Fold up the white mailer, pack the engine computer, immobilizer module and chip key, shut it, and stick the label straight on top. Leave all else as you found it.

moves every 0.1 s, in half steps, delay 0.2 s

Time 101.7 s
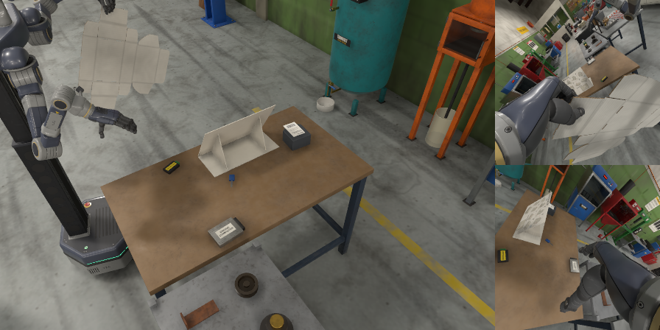C544 R363723527512599502597488521096t515481620i521610622m504612622r487613618l472610598e287737519 L297689746514597482441522578000t515461624i521449626m504450623r488453622l473452608e214676740

B460459526
B464463523
B468468520
B473473517
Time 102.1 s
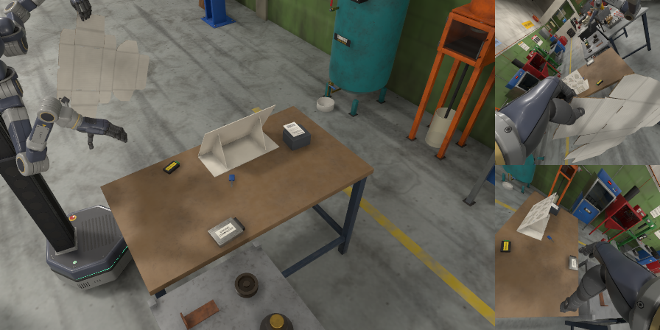C544 R358723514511599504595488529096t515481620i521610622m504612622r487613618l472610598e283737500 L274688726515598484435522573000t515461624i521449626m504450623r488453622l473452608e193676716

B479479513
B486486509
B493493505
B498496502
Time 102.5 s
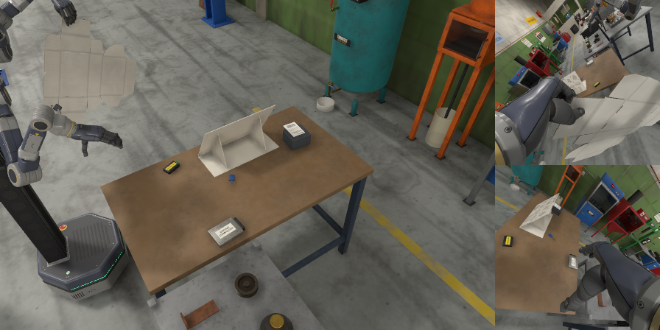C544 R356723506511599504594488533096t515481620i521610622m504612622r487613618l472610598e282737491 L261688714516598485432522570000t515461624i521449626m504450623r488453622l473452608e182676702

B499494500
B499487501
B498479502
B497471503
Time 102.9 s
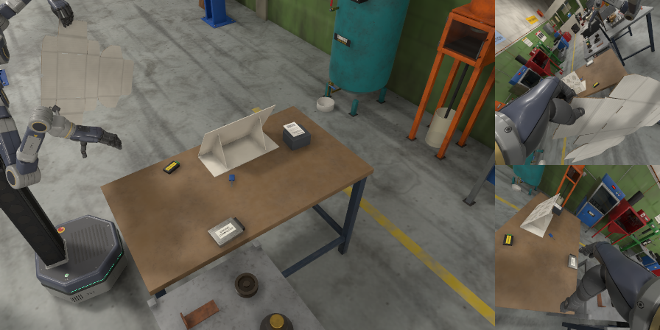C544 R356723506511599504593488534096t515481620i521611622m504612622r487613618l472610598e283737488 L261689713516597484431522569000t515461624i521449626m504450623r488453622l473452608e183676699

B496465503
B495459504
B495454504
B494449505
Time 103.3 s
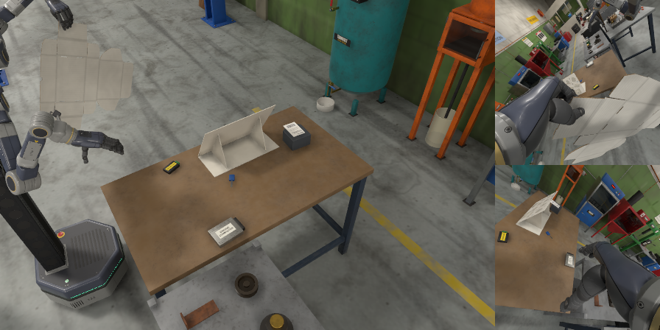C544 R361723493511599504593488535096t515481620i521611622m504612622r487613618l472610598e288737474 L264688700516597485431522568000t515461624i521449626m504450623r488453622l473452608e186676684

B494444505
B494441506
B494438506
B493435506
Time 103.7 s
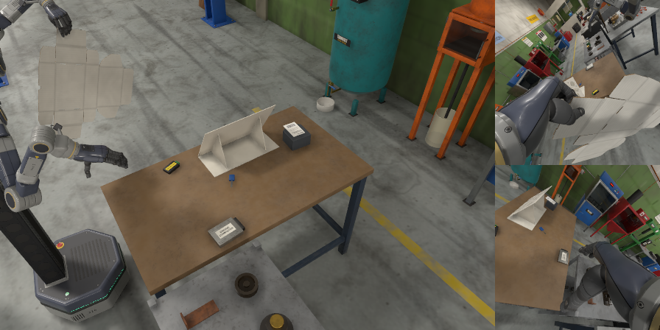C544 R370723474511599504593488536096t515481620i521611622m504612622r487613618l472610598e298737453 L270689680516597484430522567000t515461624i521449626m504450623r488453622l473452608e192676661

B492434506
B492434506
B493434506
B493434506
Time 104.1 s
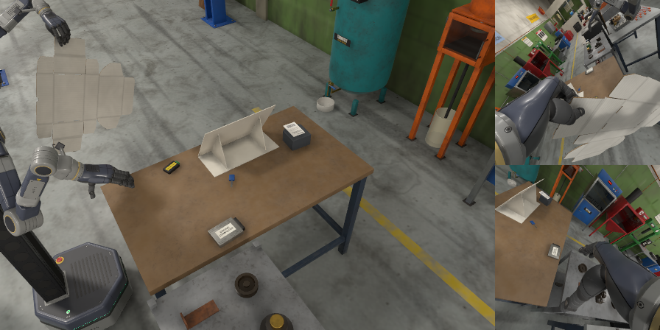C544 R381723449511599505592488538096t515481620i521611622m504612622r487613618l472610598e309737427 L277689652516598485428522566000t515461624i521449626m504450623r488453622l473452608e200676633

B493436506
B494439506
B494443506
B494447505
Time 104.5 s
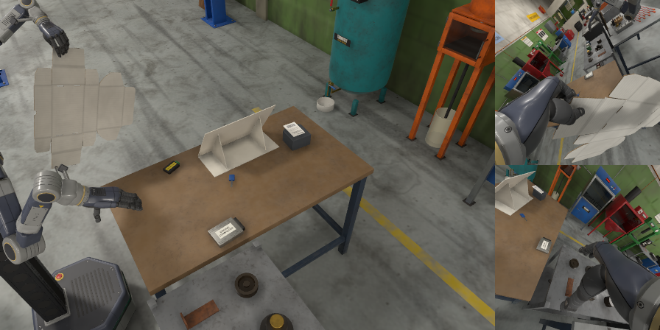C544 R393723425511599505591488539096t515481620i521611622m504612622r487613618l472610598e321737402 L285689627517598485427522565000t515461624i521449626m504450623r488453622l473452608e208676606

B495451504
B495456504
B496463504
B497469503
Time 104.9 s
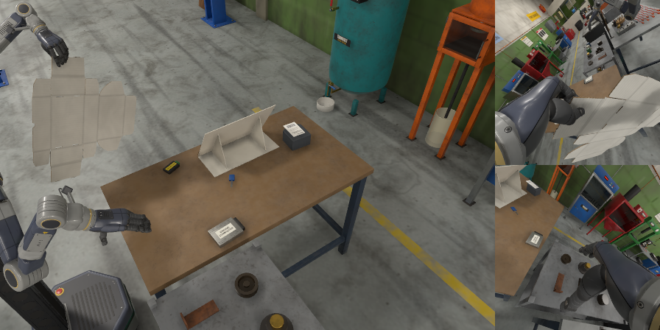C544 R403723406511599505591488541096t515481620i521611622m504612622r487613618l472610598e331737383 L292688606517598486426522564000t515461624i521449626m504450623r488453622l473452608e215676586

B497475502
B498482502
B499490501
hold
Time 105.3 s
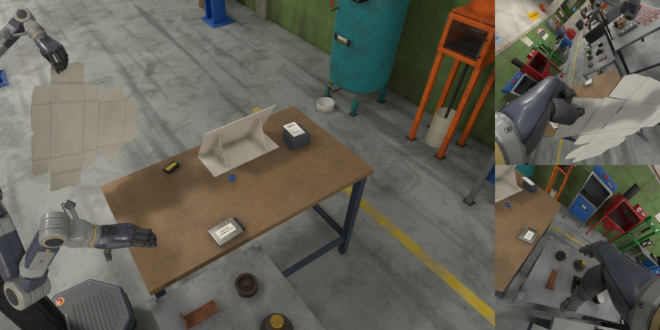C544 R408723395510599505590488542096t515481620i521611622m504612622r487613618l472610598e336737373 L296688594517598486426522563000t515461624i521449626m504450623r488453622l473452608e218676575

hold
L519502474i497526486m501505498r501507496
L546502439e500502500
L558500420e500502500
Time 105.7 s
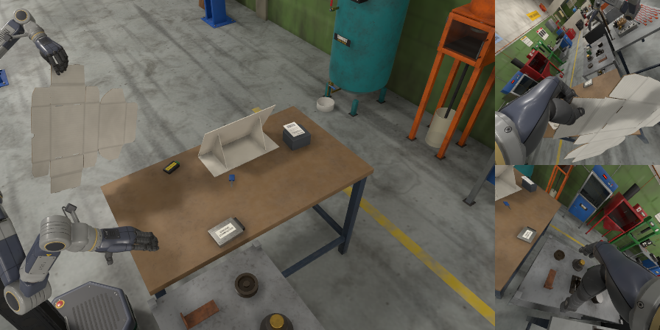C544 R409723395511599505590488542096t515481620i521611622m504612622r487613618l472610598e336737372 L296689593517597486425522563000t515462624i521449626m504450623r488453622l473452608e218677574

L558498418e506498503
L558500420e511498505
L555502426500500498500e519496508
L553502430e519494508
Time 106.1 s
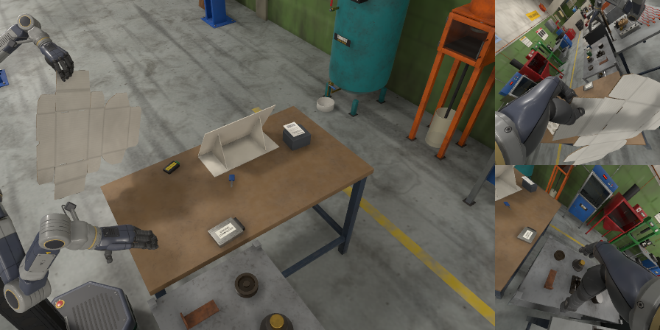C544 R409723395511599505590488542096t515481620i521611622m504612622r487613618l472610598e336737372 L309689577517598486425522563000t515462624i521449626m504451624r487454621l473452608e220676575

L553502430e529490512
L553502428e533488512
L555502426e535482510
L556502424e541482511
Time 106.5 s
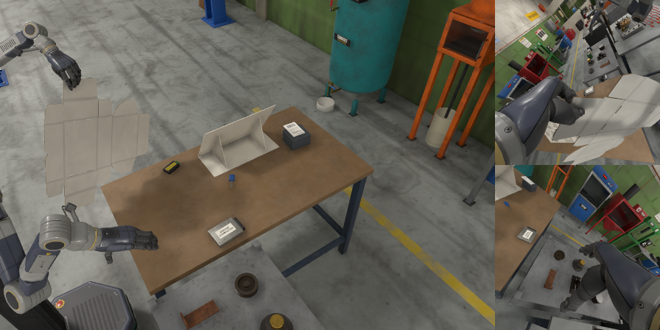C544 R409723395511599505590488542096t515481620i521611622m504612622r487613618l472610598e336737372 L321690561517598486426522563000t515462624i521449626m505451624r487454621l473452608e226674577

L556500424500500498500e555492515
L555502428e562506518
L553502430e570520519
L553502428e577522515
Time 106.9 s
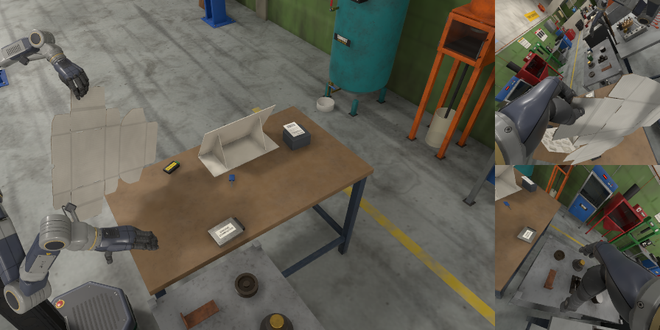C544 R409723395511599505590488542096t515481620i521611622m504612622r487613618l472610598e336737372 L334691545517598486426522563000t515462624i521449626m505451624r487454621l473452608e237672580

L555502428500498498500e582510508
L555500428e584504502
L557500428e585504498
L562502435500500498500e584496492
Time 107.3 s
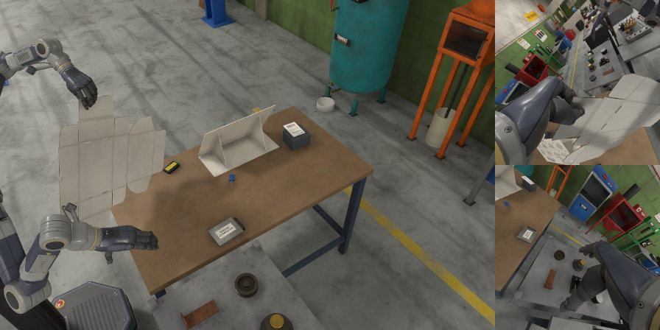C544 R409723395511599505590488542096t515481620i521611622m504612622r487613618l472610598e336737372 L347692529517598487425522563000t515462624i521449626m505451624r487454621l473452608e255674582

L567504444e583484484
L574504455e579484479
Ri500502498 L579506465e582492474
L583506478e580496470
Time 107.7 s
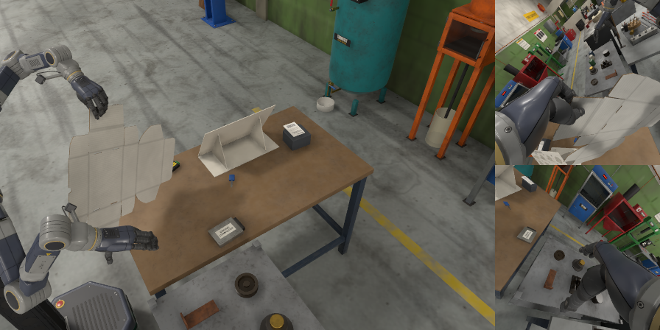C544 R409723395511599505590488542096t515481620i521612622m504612622r487613618l472610598e336737372 L361693516517598487425522563000t515462624i521449626m505451624r487454621l473452608e273671578

L586506490500500496500e572502469
L583506498e569506466
L576508503m500506497r503507496e567510464
L564506504e552508468
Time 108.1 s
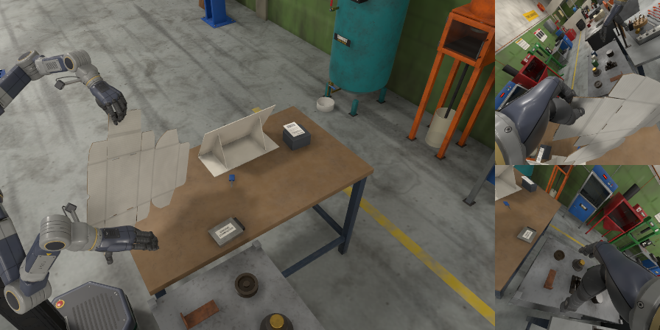C544 R409723394511599505590488542096t515481620i521610622m504612622r487613618l472610598e336737372 L381695511518597487426522563000t515462624i521449626m505451624r487454621l473452608e290671571

L548504504
L524500503i497527485m500504497r500504498
L504498502
hold
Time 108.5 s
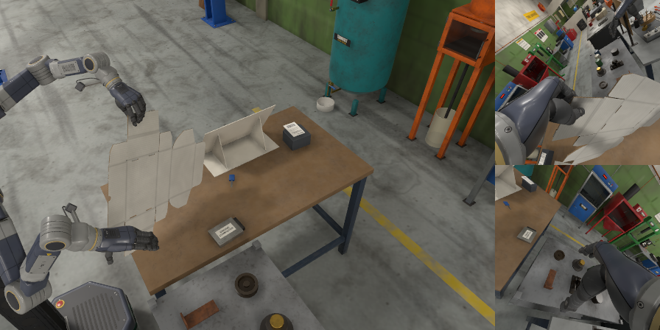C544 R409723394511599505590488542096t515482620i521610622m504612622r487613618l472610598e336737372 L394696511518597487426522563000t515462624i521449626m504451624r489454621l473452608e298673566

Li497526485m501504498r502506497
hold
hold
L498498502m501505498r500505497
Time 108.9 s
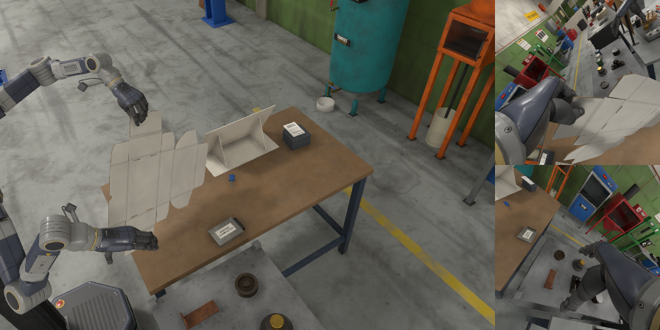C544 R409723395511599505590488542096t515482620i521610622m504612622r487613618l472610598e336737372 L394696511519597487426523563000t515461624i521449626m504450624r488453621l473452608e298673566

L496498503
hold
Lm500506497r502507497
hold
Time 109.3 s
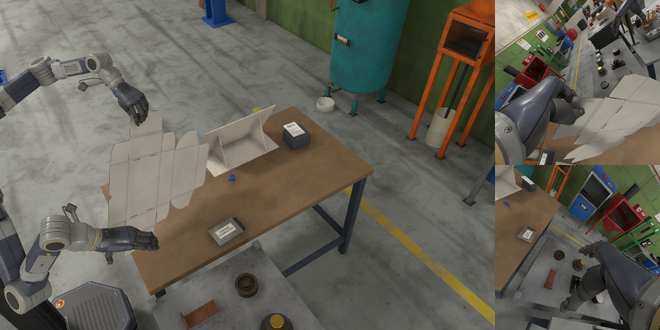C544 R409723394511599505590488542096t515482620i521610622m504612622r487613618l472610598e336737372 L395696512519597487426523563000t515461624i521449626m505450624r487453621l473452608e298673566

hold
L496514502
L494530501
L494538503
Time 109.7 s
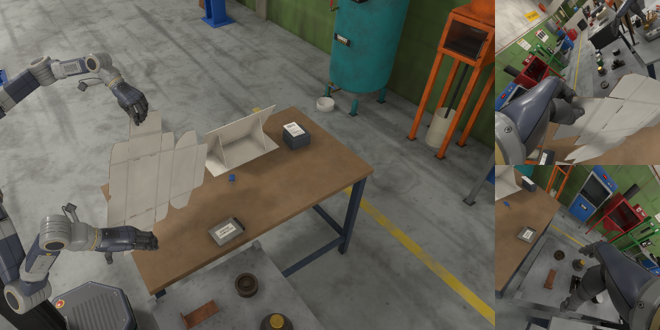C544 R409723394511599505590488542096t515482620i521610622m504612622r487613618l472610598e336737372 L394696512519597487426523563000t515462624i521449625m504451624r488453622l473452608e298674566

L494536503
L494532503
L487528506
L465520520497500496500e465518526
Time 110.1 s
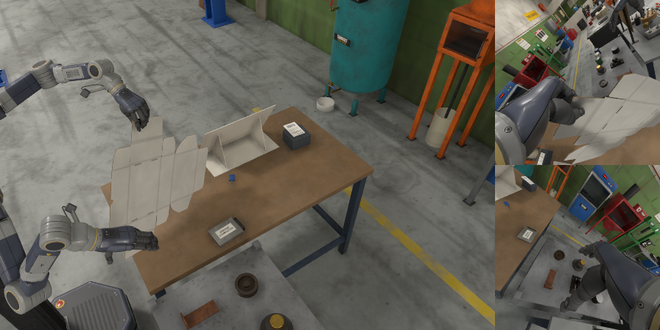C544 R409723395511599505590488542096t515482620i521610622m504612622r487613618l472610598e336737372 L394705512519597487426523563000t515462624i521449625m504451624r488453622l473452608e297679567

L443514535493500489500t502465481m501505497r501505497e434528542
L428516544492500487500e420538547
L426520545491500489500
L430520542491500489500
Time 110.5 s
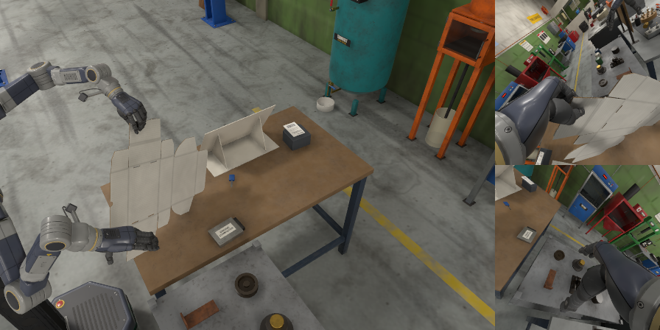C544 R409723394511599505590488542096t515482620i521610622m504612622r487613618l472610598e336737372 L387708517524596484427529562000t515461624i521449626m504451624r488454621l473452608e284684575

L433522540493502489500
L435524540493502489500
L433526538493500489500e417560504
L433528538493500489500e416560496
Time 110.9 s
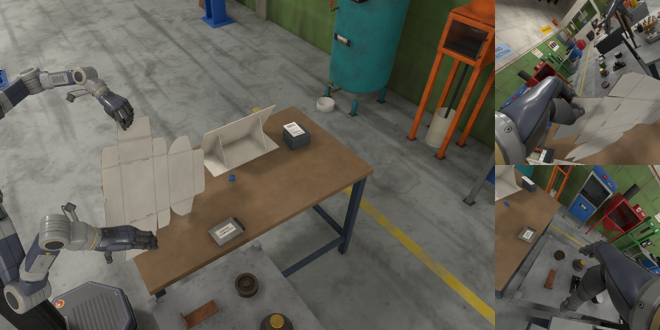C544 R409723395511599505590488542096t515482620i521610622m504612622r487613618l472610598e336737372 L372712527533592479430539560000t516461624i521449626m505450624r489453621l473452608e266697580

L433532540491502489500e421564486
L435534540491502489500
L437534539493502489500
L437534537493500489500
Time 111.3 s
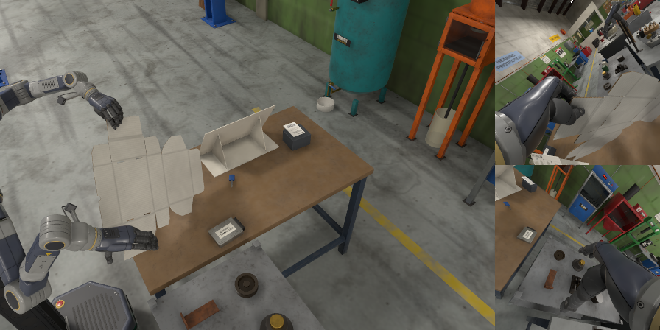C544 R409723395511599505590488542096t515482620i521610622m504612622r487613618l472610598e336737372 L359718535541587473434549557000t516461624i521449626m505450624r488453621l473452608e248711578

L439536537493500489500e437558458
L439538537493502489500e443552455
L439542537493502491500e452550450
L441544537491500491500e458548447
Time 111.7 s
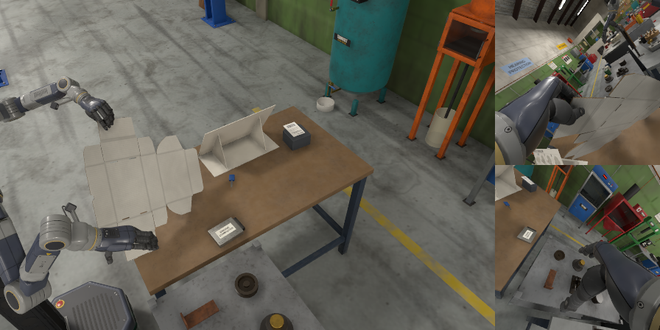C544 R409723395511599505590488542096t515482620i521610622m504612622r487613618l472610598e336737372 L346726544549582469439557554000t515461624i521449625m505450624r488453621l473452608e233724568

L443544535491500489500i497526486m500506497r500505497e464544447
L446546534493500489500e472538450
L446548534493500489500e477532455
L448552534493500489500
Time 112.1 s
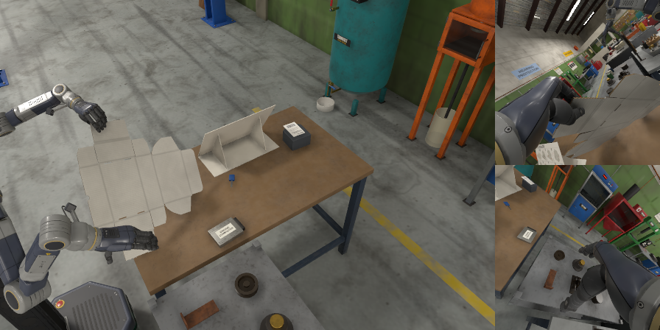C544 R409723395511599505590488542096t515482620i521610622m504612622r487613618l472610598e336737372 L334735551556575464444566550000t515461624i521449626m505450624r488453621l473452608e225735556

L448554532493500491500r502507497
L450554532491502491500
L454550531493502491500
L470530518497500494500
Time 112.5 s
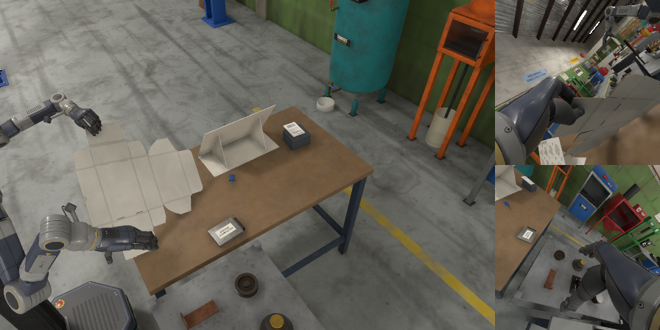C544 R409723395511599505590488542096t515482620i521610622m504612622r487613618l472610598e336737372 L323746559562568460450573546000t515461624i521449626m505450624r488453621l473452608e222741547

hold
hold
hold
L498500498500500502500
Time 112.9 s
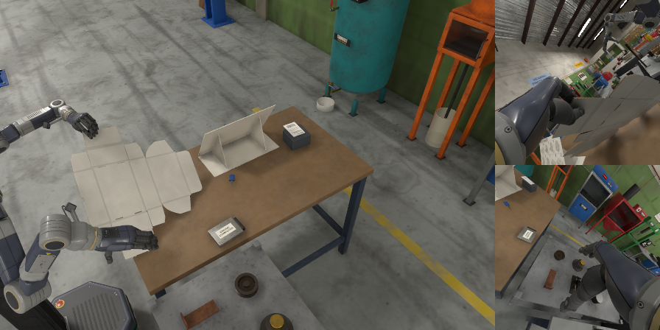C544 R409723395511599505590488542096t515482620i521610622m504612622r487613618l472610598e336737372 L319752562565564458454577545000t515461624i521449626m505450624r488453622l473452608e222742545

hold
R498504500 L498504500
R498514500e500514500 L498514500e497508506
R498524500e502526498 L498524500e497522506
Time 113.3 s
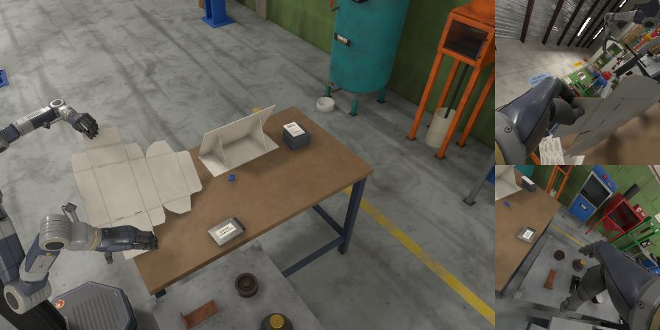C544 R409723395511599505590488542096t515482620i521610622m504612622r487613618l472610598e336737372 L319752562564564458453576545000t515461624i521449626m505450624r488453622l473452608e222742545

R496534500e502536498 L498534500e500536504
R498542498e500542500 L498542498e502542500
R498550498e496548503 L498550498e502544498
R498550498e495548505 L498550500e504544498
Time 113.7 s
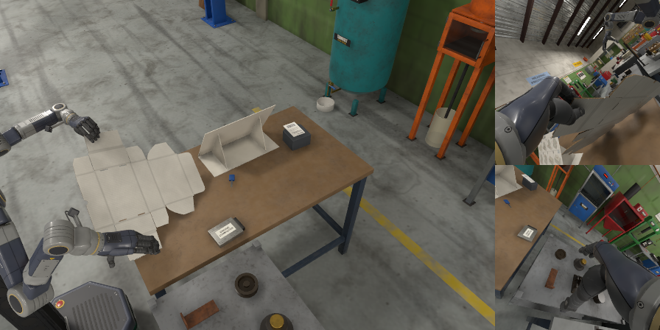C544 R409731395511599505590488542096t515482620i521610622m504612622r487613618l472610598e336745372 L319760562564564458453576545000t515462624i521449626m505450624r488453621l473452608e222749546

R496544500e498544504 L498544500e502542500
R496540500e500542500 L498540500e500540502
R498540500e502540500 L498540498e500540502
R498538500e502538498 L498538498e500540502
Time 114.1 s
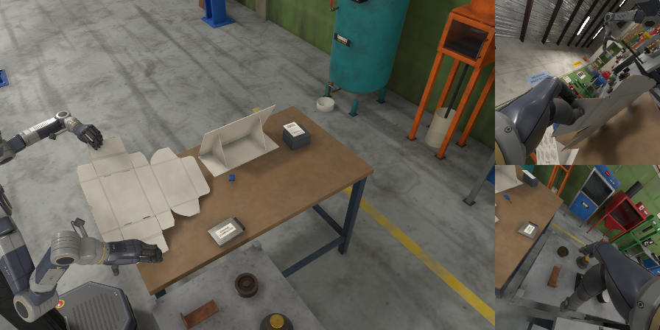C544 R409741395511599505590488542096t515482620i521610622m504612622r487613618l472610598e335755373 L319770562564564458453576545000t515462624i521450626m505451624r488453621l473452608e222759545

R498538500e502540500 L498538500e500540502
R498540498e500542500 L498542500e502542502
R498540500e502540500 L498540500e500542502
R498540500e502540500 L498540500e500542502
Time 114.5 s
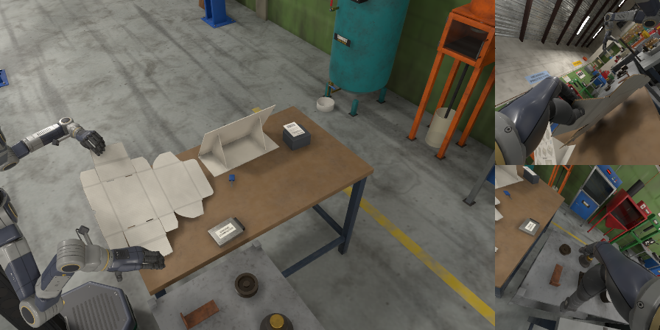C544 R409750395511599505590488542096t515482620i521611622m504612622r487613618l472610598e335764373 L319779562564564458453576545000t515462624i521450625m505451624r488454621l473452608e222768545

R498540500e500542500 L498540500e500542502
R498542498e500542500 L498542498e500542500
R498540498e500542500 L498540498e500540500
R496538500e500540500 L498538500e500540502
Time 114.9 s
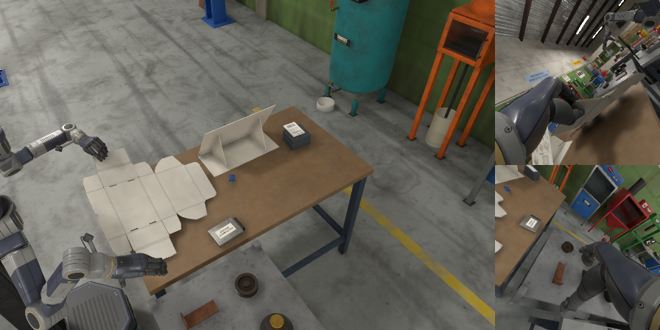C544 R409760395511599505590488542096t515482620i521611622m504612622r487613618l472610598e335773373 L319788562564564458453576545000t515462624i521450625m505451624r488454621l473452608e222777545

R496540500e500540500 L498540500e500540502
R498540500e502540500 L498540500e500540502
R498540498e502540500 L498540500e500540502
R498540498e500540500 L498540500e500540502
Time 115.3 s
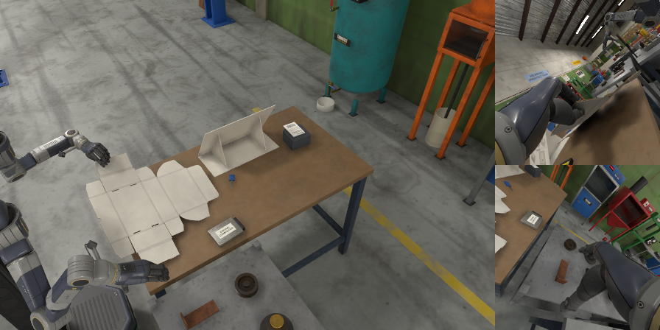C544 R409769395511599505590488542096t515482620i521611622m504612622r487613618l472610598e335782373 L319797562564564458453576545000t515462624i521450625m505451624r488454621l473452608e222786545

R498538500e502538498 L498538498e500540502
R498530500e506534497 L498530498e498538504
R498520500e507524495 L498520500e498528504
Re504512498 Le500514502
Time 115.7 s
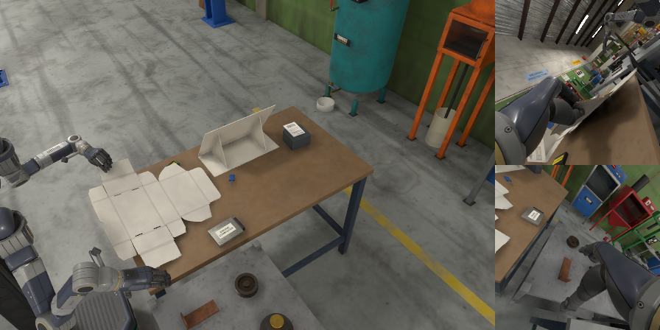C544 R409777395511599505590488542096t515482620i521611622m504612622r487613618l472610598e336790373 L319805562564564458453576545000t515463624i521450625m505451623r488454621l473452608e222795546

hold
hold
hold
L498528498498500500500t503463480i497524486r501505497
L498556496
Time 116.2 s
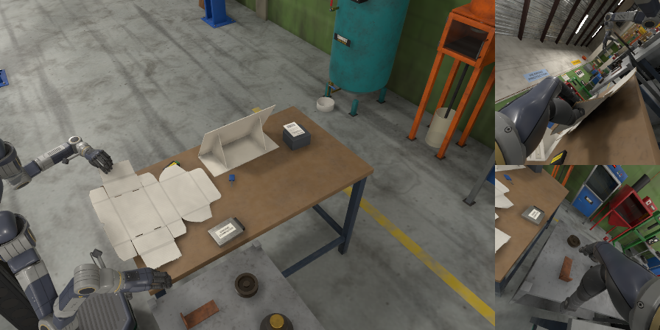C544 R409778395511599505590488542096t515482620i521611622m504612622r487613618l472610598e336792372 L319806562564564458453576545000t515463624i521450625m505451623r488454621l473452608e222797546

L499566494498502498500e513512492
L501564494e515510496
L500564496498500500500e517510496
L498564496498500500500i497523487r501504498e518510498
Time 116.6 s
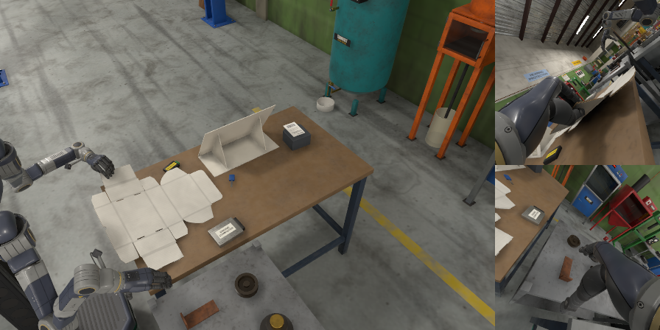C544 R409778395511599505590488542096t515482620i521611622m504612622r487613618l472610598e336792372 L319818561565562457455578544000t515463624i521451625m505451623r488454621l473452608e225800543

L498562496498500498500e518508500
L500560496e520506504
L500550498
L498540498500500502500
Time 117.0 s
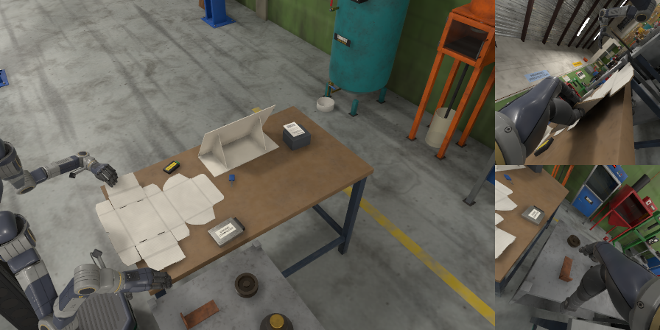C544 R409778395511599505590488542096t515481620i521611622m504612622r487613618l472610598e336792372 L319831560567560456456579542000t515463624i521451625m505451623r488453621l473452608e229802543

L498522498
hold
L500504498500502504500
hold
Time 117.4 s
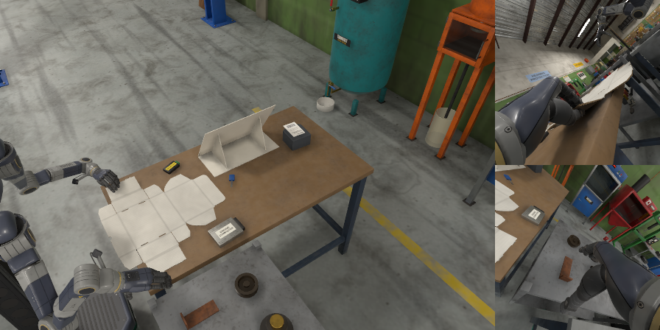C544 R409778395511599505590488542096t515481620i521611622m504612622r487613618l472610598e336792372 L319838560567559456457580542000t515463624i521451625m505450623r488452621l473452608e231802543

hold
L500502500500500504500t503471487i498517491m500504498r501504498
Lt501490497i499506498m500502500r500501499
Lt500501500i500499500m500499500r500499500l500499500
Lt500502500i500498500m500498500r500498500l500498500
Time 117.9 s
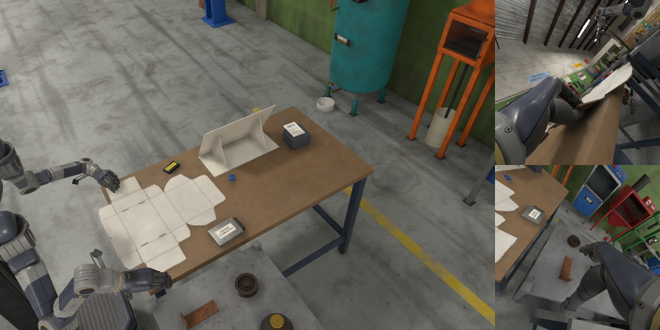C544 R409778395511599505590488542096t515481620i521612622m504612622r487613618l472610598e336792372 L319838560568559456458580542000t515463624i521451625m504450623r488452621l473452608e231802543

Lt500502499i500495500m500496500r500496500l499496500
Lt500502499m500495500r500496500l499495500
Lt500509500i500484501m500489501r500488500l500486501
Lt500510500i500486500m500488502
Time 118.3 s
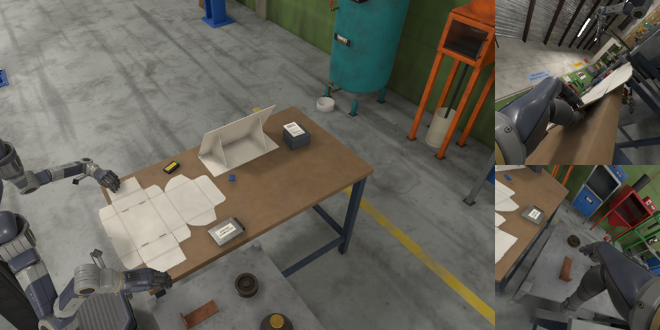C544 R409778395511599505590488542096t515481620i521612622m504612622r487613618l472610598e336792372 L319838560567560456456580542005t515467624i521447625m504447624r488448621l472449608e231802543

Lt500508500i500491500r500490501l500488501
Lt500502500i500498500r500494501l500492500
L496500502i500501500m500498500r500496501l500495500
L485500508
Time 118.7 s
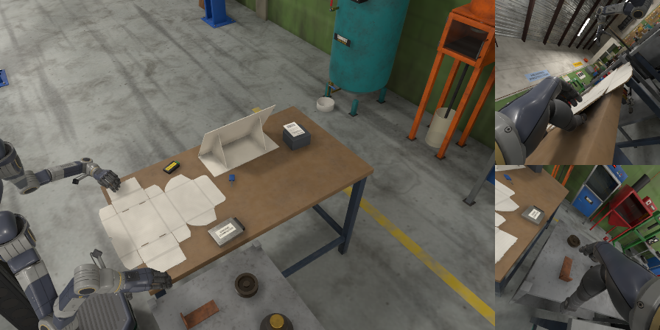C544 R409778395511599505590488542096t515481620i521612622m504612622r487613618l472610598e336792372 L319838560566560456456579542026t515475624i521433626m504435625r488436621l472434609e231802543

L472500517
L465500522
Ri500501499 L465500522t500501500
L465500522
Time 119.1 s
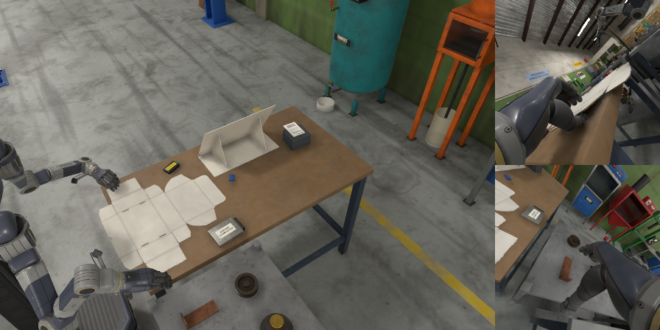C544 R409778395511599505590488542096t515481620i521612622m504612622r487613618l472610598e336792372 L316838563566560456456579542026t515475624i521434626m504434625r488433622l472431609e230801544

Ri500502498 L465494520t500501501e490486515
L465472520e478484511
L465444520t500498500
L476428513
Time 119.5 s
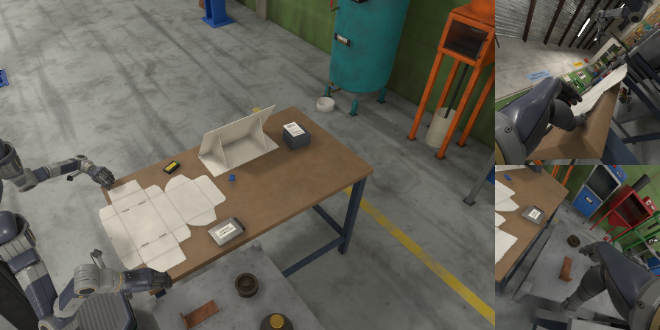C544 R409778395511599505590488542096t515481620i521609623m504612622r487613618l472610598e336792372 L308837567566560456456579542027t515476625i521434626m504434625r488433622l472431609e227799546

L489420507
L498420500t500499500e478488499
L500424498t500499500e479486504
L498452498
